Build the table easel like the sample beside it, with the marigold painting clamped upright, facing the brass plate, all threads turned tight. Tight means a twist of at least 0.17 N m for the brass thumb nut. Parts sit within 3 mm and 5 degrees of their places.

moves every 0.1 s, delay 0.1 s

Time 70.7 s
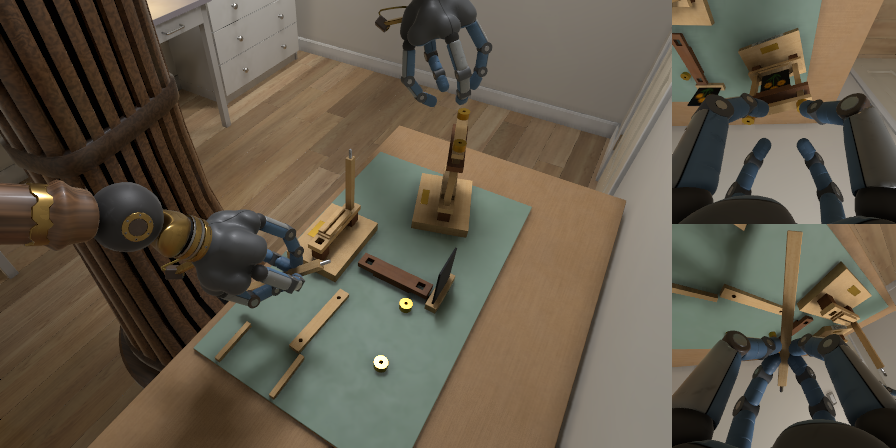C546 R479643362562572531544435562014t500483677i516505677m503517676r485496676e360531302 L553608442533593484482523596063t500541679i541500678m500459679r459499679e490549550

R501494506501495493500t502513492e489507509
R500496506501496495500t502513492m487483490e493505506
R500495506501496495500t502513492m486483490e494504506
R500495506501496495500t502513492e494504506
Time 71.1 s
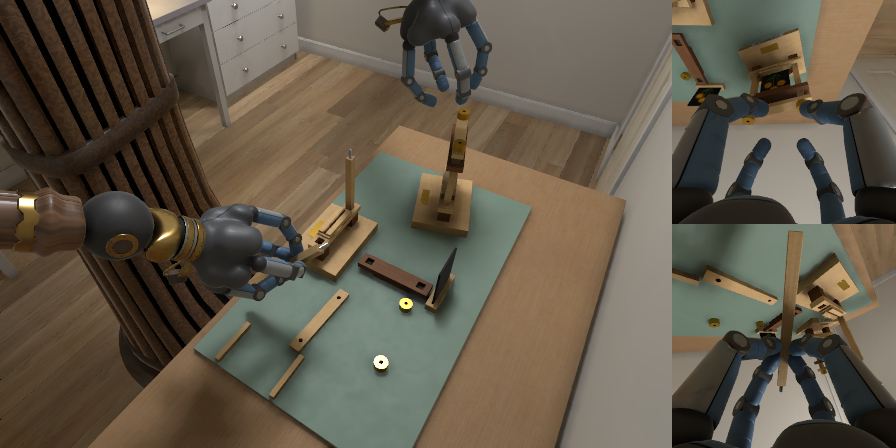C546 R479640365566566536534431564014t500483677i516505677m503517676r485496676e355533306 L553608442533593484482523596063t500541679i541500678m500459679r459499679e490549550

R500495505501496495500t502513491m486483489e496504505
R500495506501496494500t502513491e497503504
R500495505500496495500t502513492r514516491e497503504
R500496505500496496500t502513492m486483489e498503504
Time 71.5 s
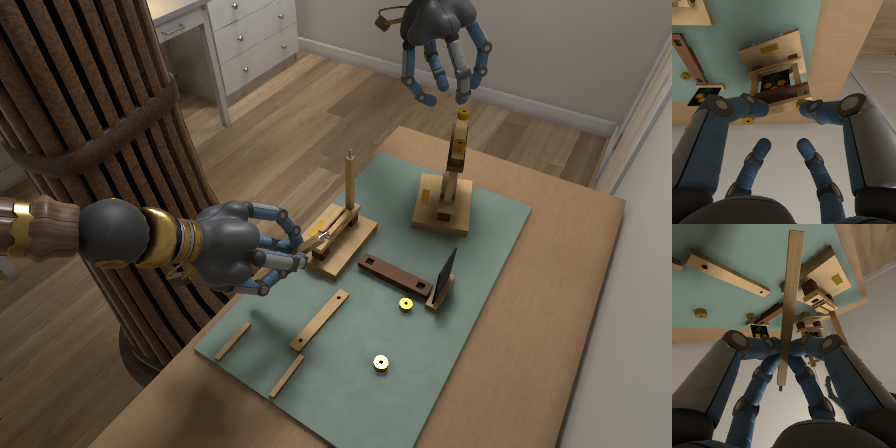C546 R480638367569560541525428565014t500483676i516505677m503516676r485496676e352535309 L553608442533593484482523596063t500541679i541500678m500459679r459499679e490549550

R500495505501497495500t502513492e498504504
R500496505500497496500t502514492e493508511
R499497505500497496500t502514492e486514521
R500495506501497495500t502514492
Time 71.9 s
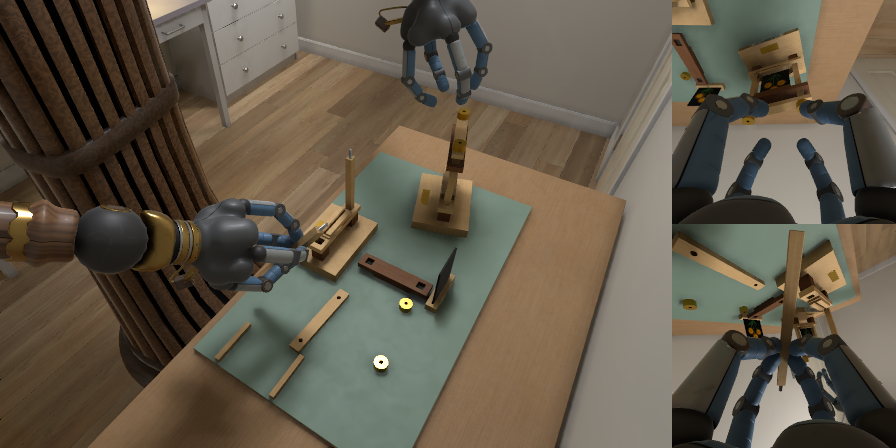C546 R480637369570555544517426565014t500483677i516505677m503516676r485496676e348539314 L553608442533593484482523596063t500541679i541500678m500459679r459499679e490549550

R500494506501496495500t502514492
R500495505500496496500t502514492e493511517
R501496504500497496500t502514491e496508512
R502494507501495493500t502514491e498509512
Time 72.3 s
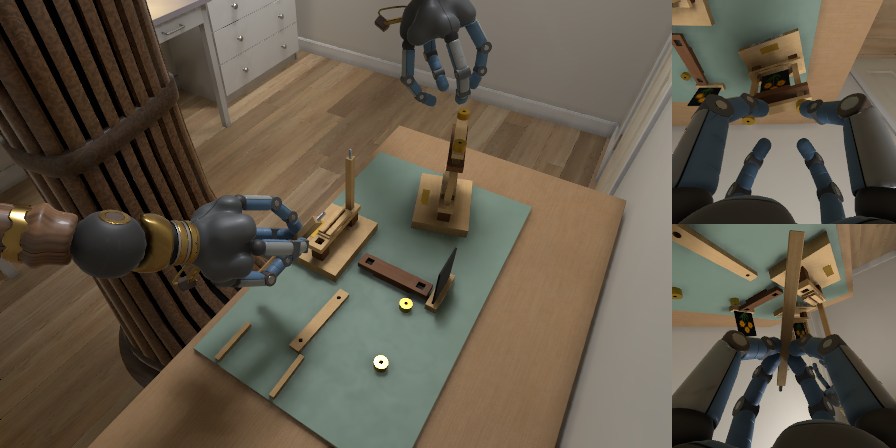C546 R481634371572550549509424565014t500483677i516505677m503516676r485496676e343544323 L553608442533593484482523596063t500541679i541500678m500459679r459499679e490549550

R502490511502491489500t502514492e501509510
R502487514502490486500t502514492e504509509
R502486517502488484500t502514492e508512510
R503485518502486482500t502514491e512516513
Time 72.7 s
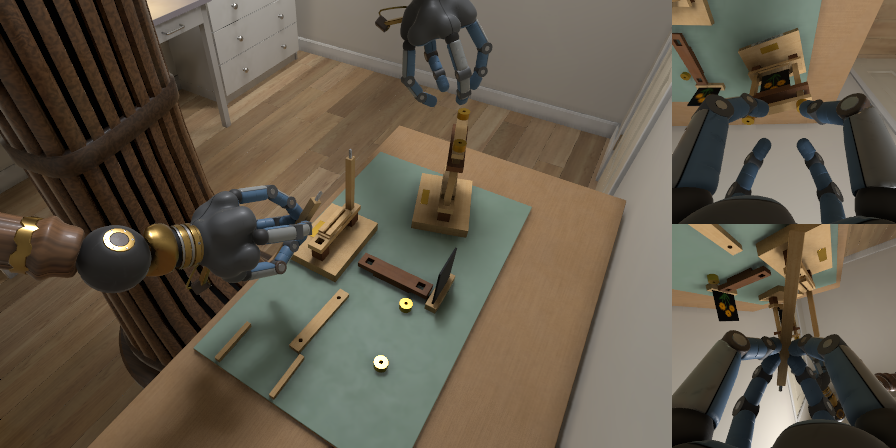C546 R482629377572534561484423562014t500483677i516505677m503516676r485496676e344548327 L553608442533593484482523596063t500541679i541500678m500459679r459499679e490549550

R506486519502486480500t502514491e519519514
R508489520503486480500t502514491e526521514
R511493521503486481500t503514492
R513497520502486482500t503514492e537527525
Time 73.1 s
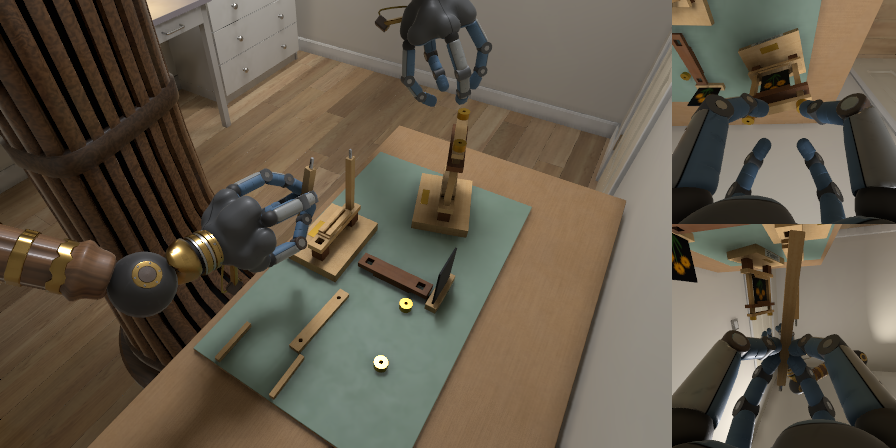C546 R485623386564511576450431552014t500483677i516505677m503517676r485496676e354557334 L553608442533593484482523596063t500541679i541500678m500459679r459499679e490549550

R511500517501489486500t503514492e531526532
R507500512501493492500t503514491e521522532
R502500506501496496500t503514491e511512520
Rt503514491e505504507
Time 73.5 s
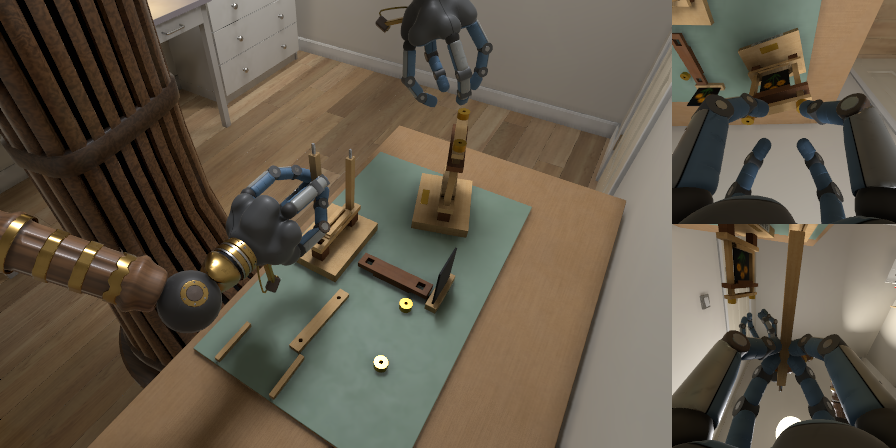C546 R488623392555500584434438543014t500483677i516505677m503516676r485496676e363566346 L553608443533593484482523596063t500541679i541500678m500459679r459499679e490549550

Rt503514491
Rt503514491
Rt503514491
R499501501t503514491
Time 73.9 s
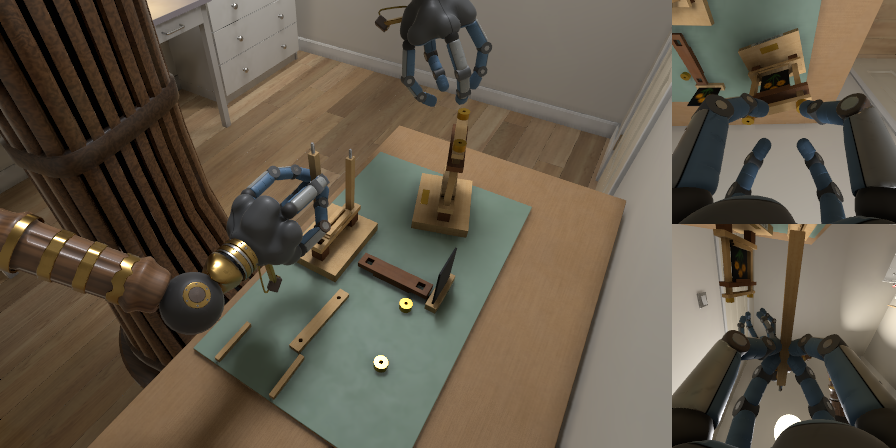C546 R488623392554500584434438543014t500483677i516505677m503517676r485496676e363566347 L553608442533593484482523596063t500541679i541500678m500459679r459499679e490549550

R499502501500501501500t503514492
R499505502499501502500t503514492
R498508502499500502500t503514492
R498509502500500502500t503514491
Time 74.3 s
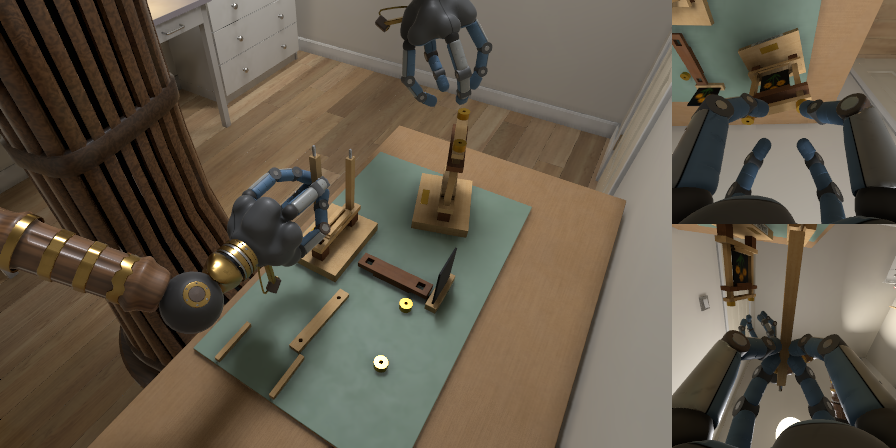C546 R488626392555502584436437544014t500483677i516505677m503516676r485496676e363567347 L553608443533593484482523596063t500541679i541500678m500459679r459499679e490549550

R499509501500501502500t503514491
R499508501t503514491
R498506501t503514491
R498505500t503514492
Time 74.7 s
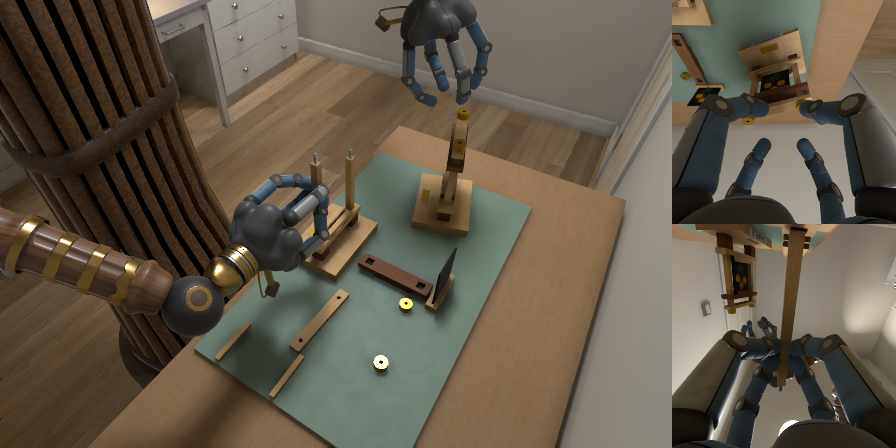C546 R488629392556503583437436544014t500483677i516505677m503516676r485496676e365567348 L553608442533593484482523596063t500541679i541500678m500459679r459499679e490549550

R499505500t503514492e505503507
R499504500t503514492e505504508
R500502500t503514491e504503505
Rt503514491e503502502
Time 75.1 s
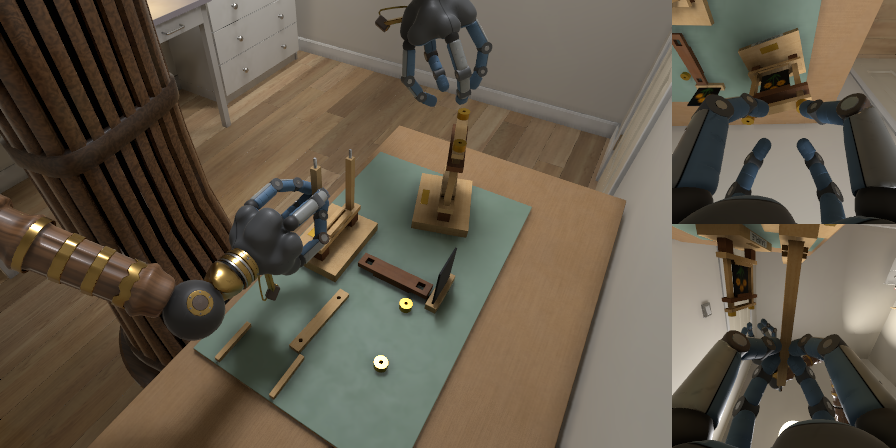C546 R488631392556503583437436544014t500483677i516505677m502516676r485496676e366568351 L553608442533593484482523596063t500541679i541500678m500459679r459499679e490549550

R498500501t503514491
Rt503514491
Rt503514491
Rt503514492
Rt503514492
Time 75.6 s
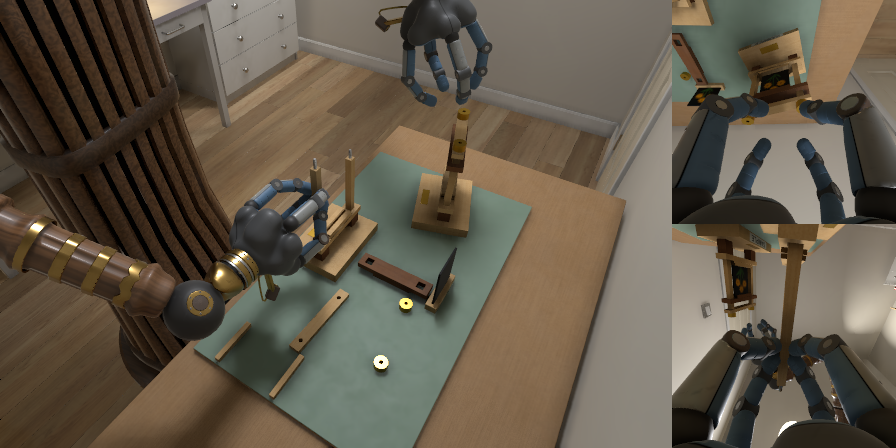C546 R488631392556503583437436544014t500483677i516505677m503516676r485496676e366568351 L553608442533593484482523596063t500541679i541500678m500459679r459499679e490549550

Rt503514492
Rt503514491
Rt503514491
Rt503514491
Rt503514491
Rt503514492
Rt503514492
Rt503514492
Rt503514491
R499500500500499500500t503514491
R499501500t503514491
R499501500t503514491
R499503500t503514491
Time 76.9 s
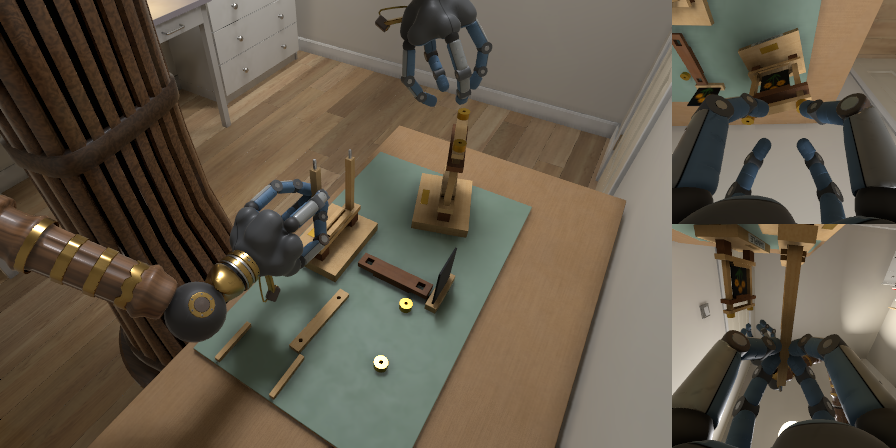C546 R488632392555503584437436544014t500483677i516505677m503516676r485496676e366569351 L553608442533593484482523596063t500541679i541500678m500459679r459499679e490549550

R499506500500500501500t503514492e506504507
R500508500t503514492e508506511
R500509500t503514492e509505510
R500507500499499501500t503514491e508503507
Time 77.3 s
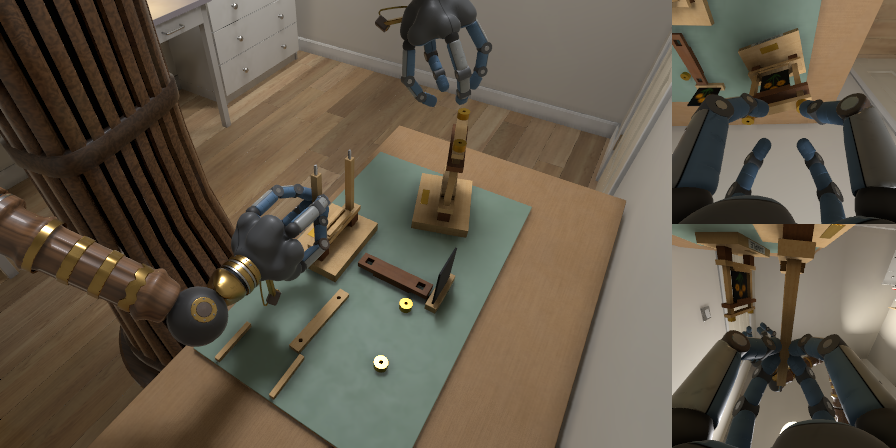C546 R488635392555503584437435544014t500483677i516505677m503516676r485496676e369570355 L553608442533593484482523596063t500541679i541500678m500459679r459499679e490549550

Rt503514491e505502503
Rt503514491
Rt503514491
Rt503514492
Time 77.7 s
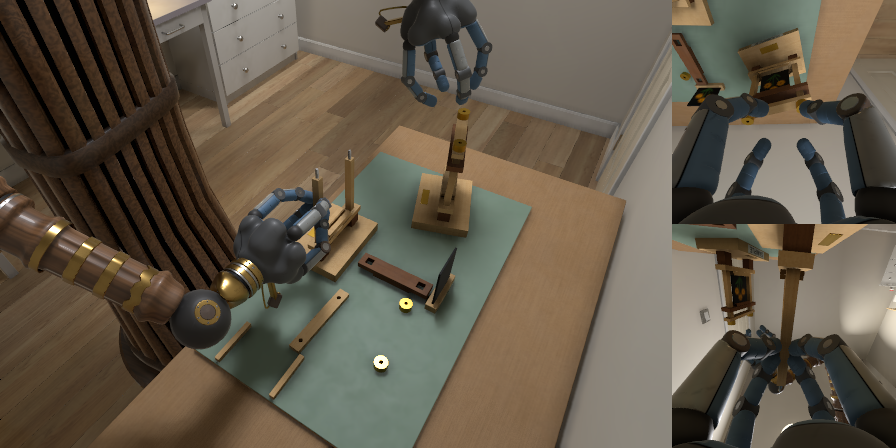C546 R488636392554504584438435543014t500483677i516505677m503516676r485496676e370571355 L553608442533593484482523596063t500541679i541500678m500459679r459499679e490549550

Rt503514492
Rt503514492
Rt503514491
R499499501t503514491
R499499502t503514491
Rt503514491
Rt503514492
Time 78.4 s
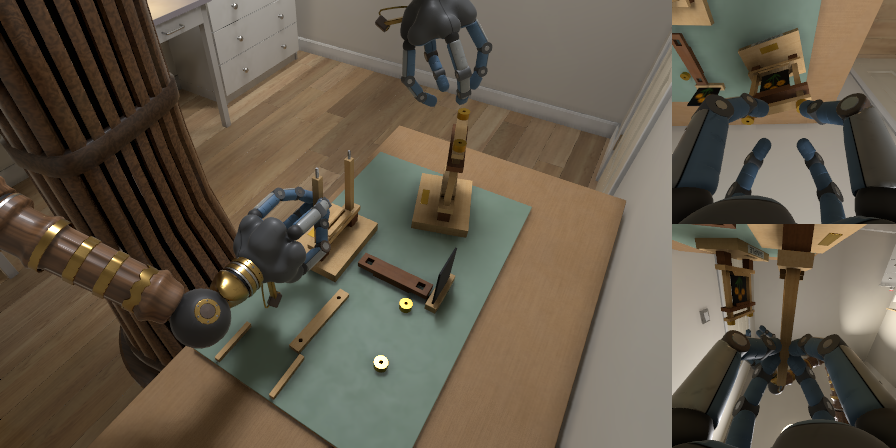C546 R488636393554504584438435543014t500483677i516505677m503517676r485496676e370571355 L553608442533593484482523596063t500541679i541500678m500459679r459499679e490549550

Rt503514492
Rt503514491
R498502500t503514491 L499501500
R498508500t503514491e502508500 L499507500e500509497
R499514500t503514492e501517500 L499514500e501518497
R500517500t503514492e501520499 L499517501e502520498
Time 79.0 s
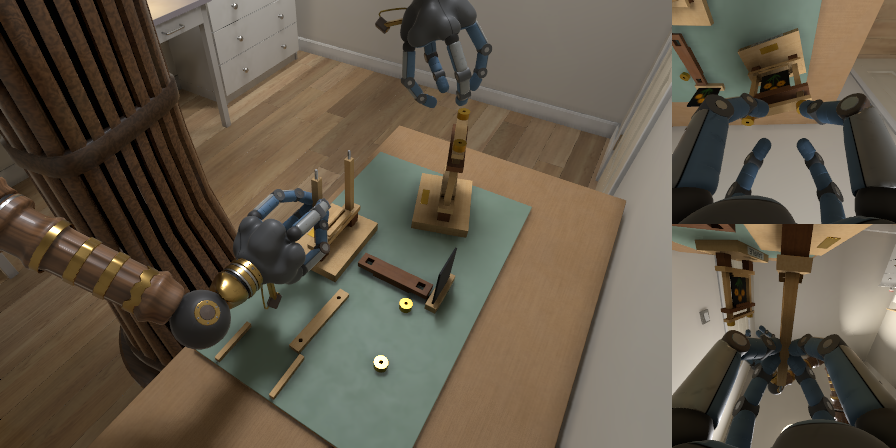C546 R488639392554504584438435544014t500483677i516505677m503517676r485496676e370574356 L553611442533593484482523596063t500541679i541500678m500459679r459499679e489553550

R499514500t503514491e501516499 L499514501e502516499
R499507500t503514491e501508500 L499507500e501508498
Rt503514491e502502500
Rt503514491
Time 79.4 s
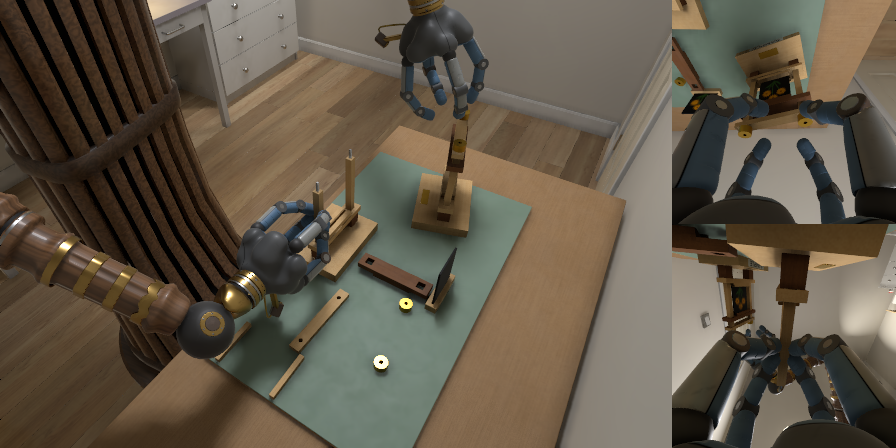C546 R488644392554504584437435543014t500483677i516505677m502516676r485496676e370578355 L554615442533593484482523596063t500541679i541500678m500459679r459499679e490557550

Rt503514492
Rt503514492
Rt502512493i485486491m488485491r512513493
Rt501505497i494496497m496494497r505504498
Rt500499500i501500500m500501500r499500500
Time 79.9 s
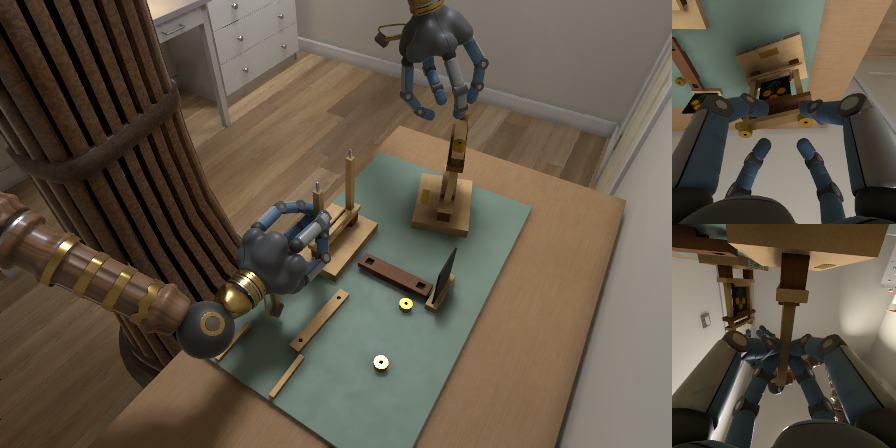C546 R488644392554504584437435543014t500483677i516505677m503517676r485495676e370578355 L553615442533593484482523596063t500541679i541500678m500459679r459499679e489557550

Rt500499500
R498500501t500498500i502499500m499501500r498501500
Rt500498500i502499500m499502500r498501500
Rt500496500i505498500m499504500r495501500
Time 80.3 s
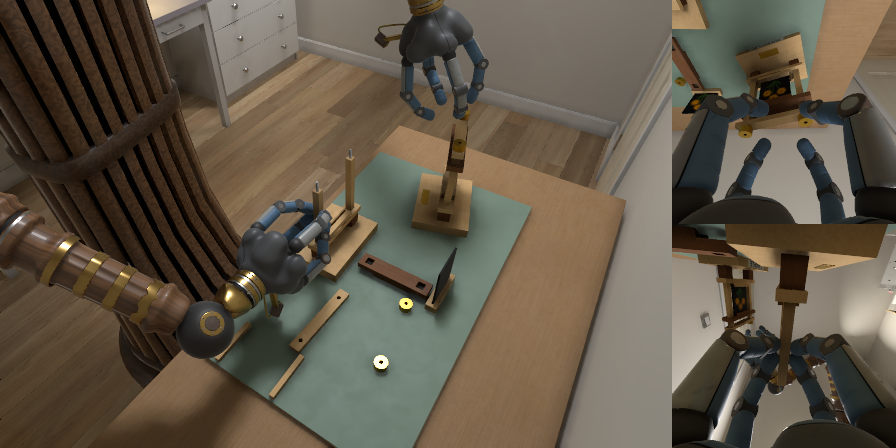C546 R488644393554504584438435543019t500480677i519506677m503519677r483495676e369578355 L553615442533593484482523596063t500541679i541500678m500459679r459499679e489557550

Rt500491501i511496501m497510501r489504502
Rt500491501i510495501m497510501r488504502
Rt500494501r492504502
Ri503498501m499503501
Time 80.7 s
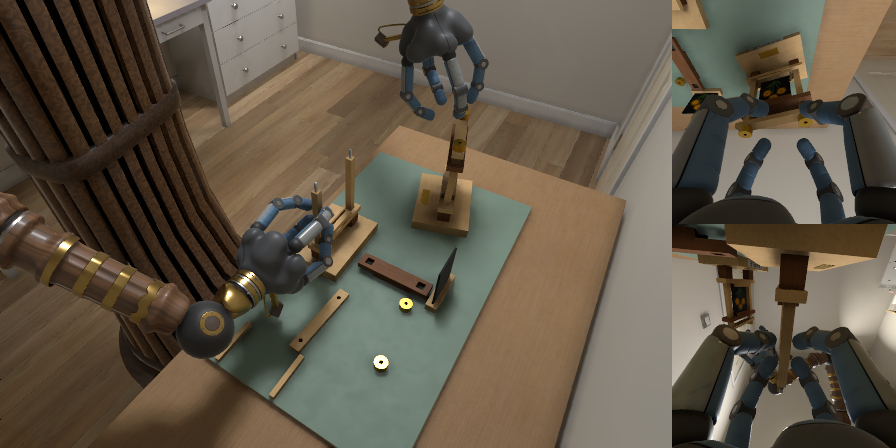C546 R488644393554504584438435543038t500471678i529501678m500529678r472499678e369578355 L553615442533593484482523596063t500541679i541500678m500459679r459499679e489557550

Rr499501501
Rm500500501
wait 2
R498497498 L498498495500500501500t500496500i496500500m500504500r504501500
R496493496e496496490 L497495487500500503500t500490500i491500500m500510500r510501500
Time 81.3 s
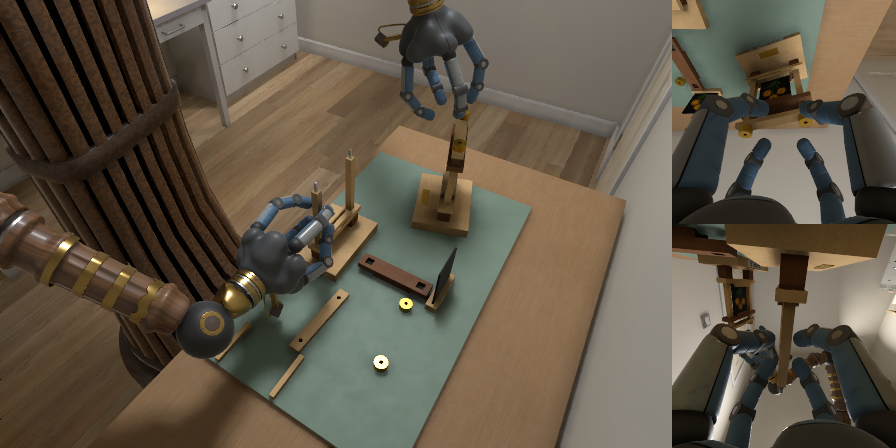C546 R488644392554504584438435543040t500470678i530501679m500530679r471500679e369578355 L553615442533593484482523596063t500541679i541500678m500459679r459499679e490557549

R493489492e492492481 L497492474499501505500t500488500i489500500m500512500r512500500
R491485488e488489476 L497489463499501506500t500488500i489500500m500512500r512500500
R492484484499501501500e486487474 L495488457498501508500t500499499i498500499m500502499r502500499
R494487482497502502500t500497500i503499500m500503500r496500500e485487477 L494490455498501508500t500495498i492500497m500508497r508500497
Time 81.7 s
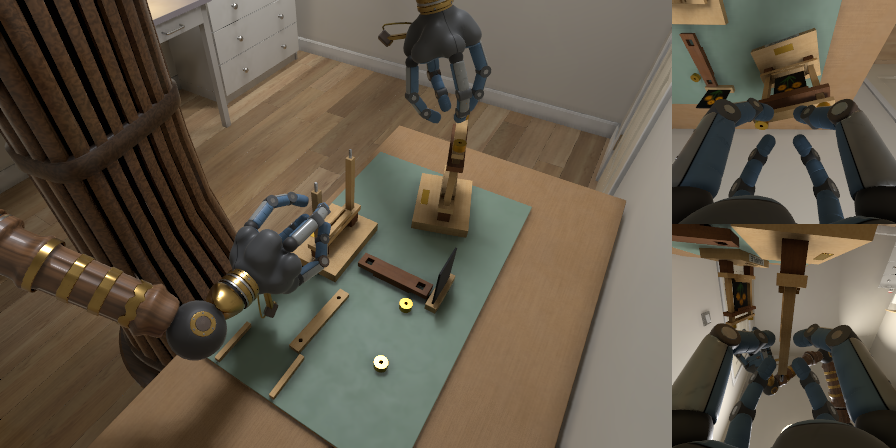C546 R485639388554505584438435544040t500470678i530501679m500530679r471500679e364573345 L552612429525595482481523596037t500528679i530500679m500471679r471500679e498558536

R497492478492504504500t500491500i509499500m500509500r491500500e484486479 L495495457498501508500t500497500i496500500m500504500r504500500
R501498475488506507500t500487500i513500500m500514500r486500500e484480470 L496500459497502508500t500497501i498500501m500503501r503500501
R506503472484508510500e488473459 L496507461497502508500t500498501i499500501m500501501r501500501
R509508470481509512500m500507500e494470455 L496513463497501508500t500497499i496500499m500505498r505500498
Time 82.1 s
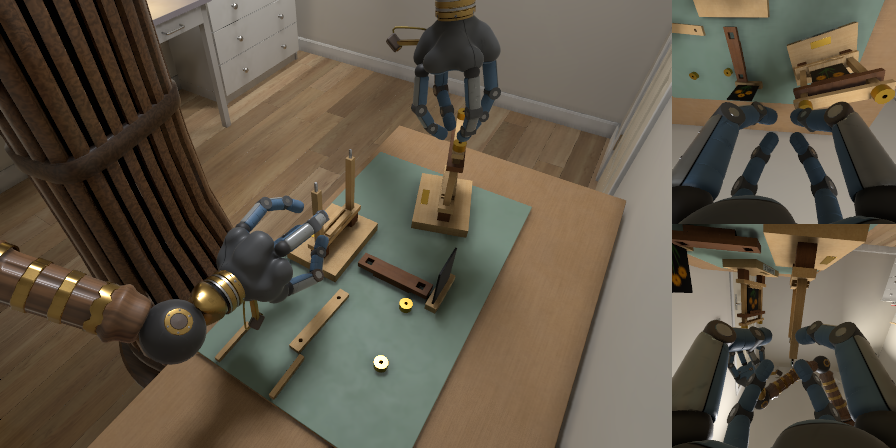C546 R486637377559522578447437557060t500460679i539500678m500539679r461500679e357564331 L550611410511597479480523595031t500525679i526500678m500475679r474500679e507557519

R510510468480510513500 L497520464497501508500t500492496i489500495m500512494r512500494
R510509470480509513500e509466454 L497524467497501508500t500499500i500499500m500501500r501500500
R509506477484508510500e515469460 L498522475497501506500t500503502i502500502m500496502r496500502
R506504484488506506500e520471464 L499517484498501504500i505500503
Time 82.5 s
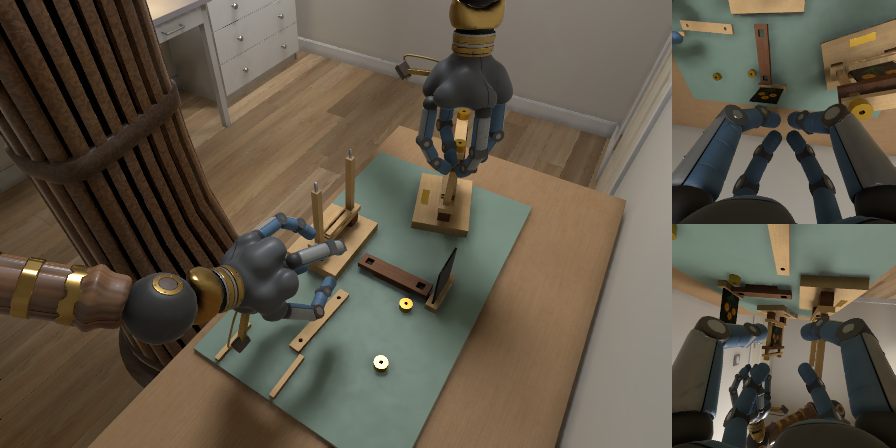C546 R491643363560553559467449580067t500457678i543500679m500544679r456500679e360550312 L548620393498597476479523595021t500521677i521500676m500481676r481500676e510556506

R504504488490504505500e526470465 L499514489498501503500t500502501
R504503488491504506500e531469466 L499514490498500503500
R504503489492504505500e530474473 L499513489498500503500
R504502490493504504500e519486486 L499512489499500502500
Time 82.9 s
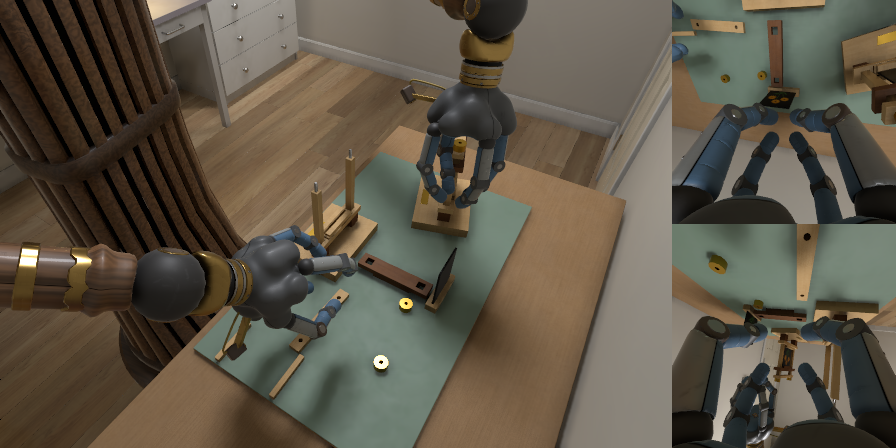C546 R493645356559566546476459588067t500457678i543500679m500544679r456500679e371537298 L548627387492596474478524595029t500524679i524500679m500476678r476500678e511556500

R504502491493504504500e506501500 L499510491499500502500
R504503491492504505500e494515512 L498509491499500502500
R504503490492504505500e488523520 L498509492499501502500
R503503489492503504500e489524522 L498510492499501502500
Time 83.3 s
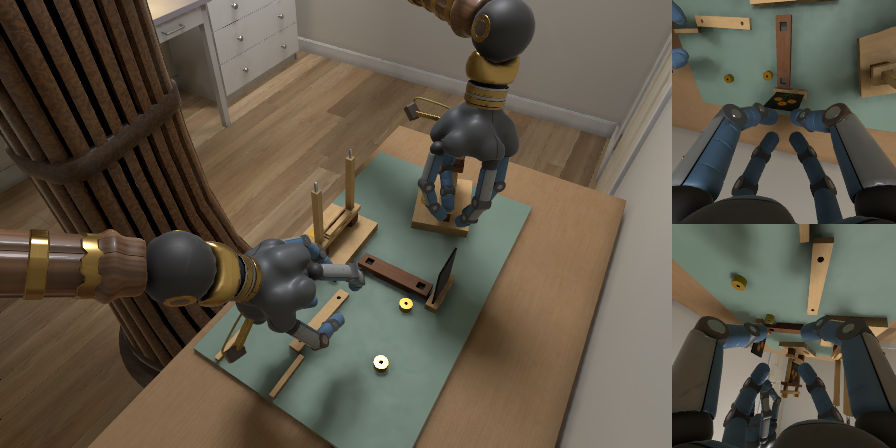C546 R495647351557574536483468593067t500457678i543500679m500544679r456500679e369541302 L548632382488596473478524595029t500524679i524500679m500476679r476500678e511555495

R506505485490504506500e495527524 L499512490499500503500
R510509477484507510500e503535531 L499515486498500504500
R512511472480510513500e514534530 L499514486498500504500
R512510471480510513500e525527523 L499510491
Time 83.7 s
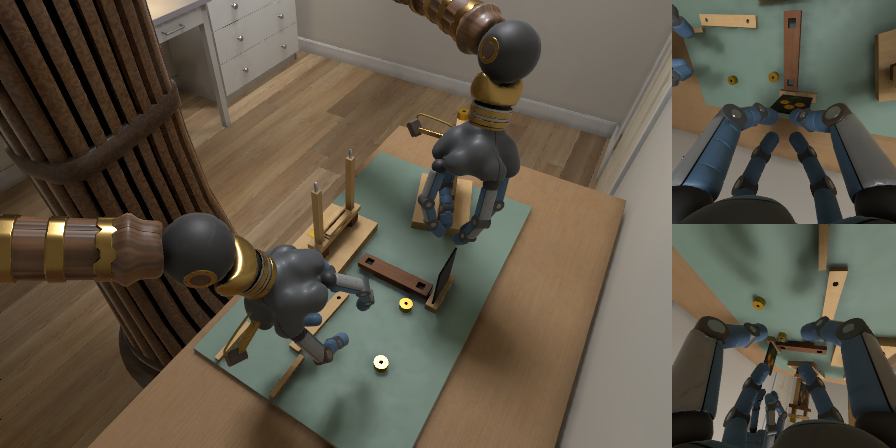C546 R498651342549585516494485599067t500457678i543500679m500544679r456500679e369554313 L547638376483594472477524594029t500524679i524500679m500476679r476500678e512554487

R511509474482509511500e530519516 L499505496
R509508479484508509500e529514512 L498501500500500500500
R506505486488505507500e524510509
R503503493492503505500e517506506
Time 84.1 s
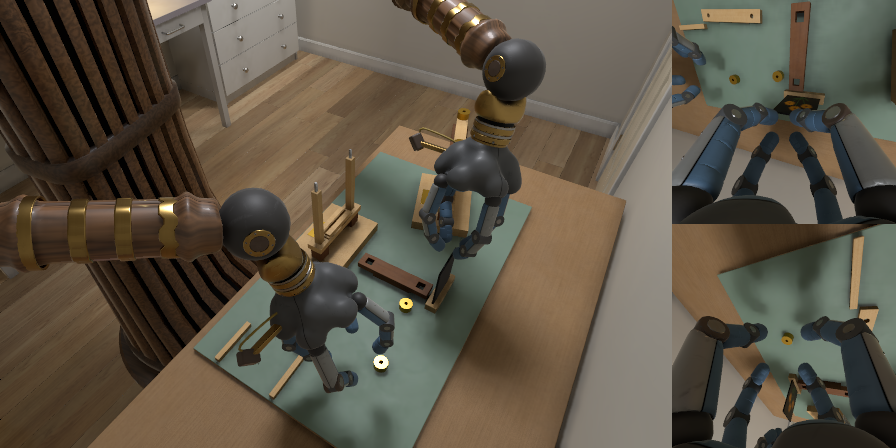C546 R503655330536593489507509599067t500457678i543500679m500544679r456500679e380560318 L547641374481594472477524594029t500524679i524500679m500476679r476500678e512554485

R501501497495502502500
R500500500
hold
hold
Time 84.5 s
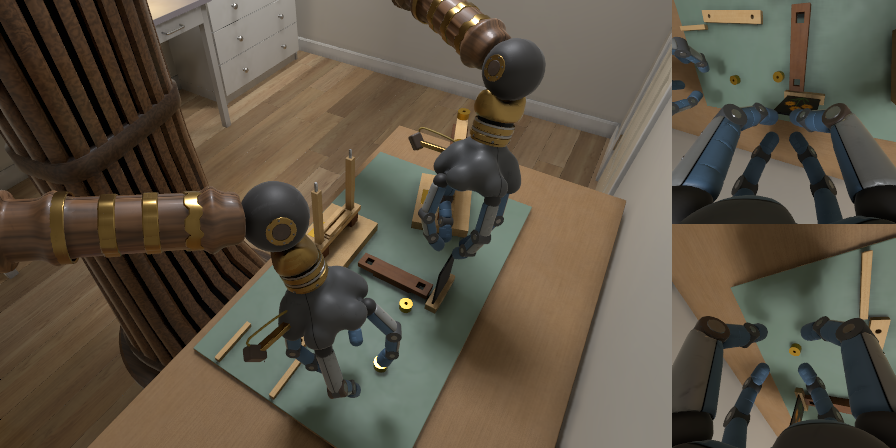C546 R504656328533593483509515599067t500457678i543500679m500544679r456500679e382561319 L547640374482594472477524594029t500524679i524500679m500476679r476500678e512554485

hold
hold
R500499502
hold
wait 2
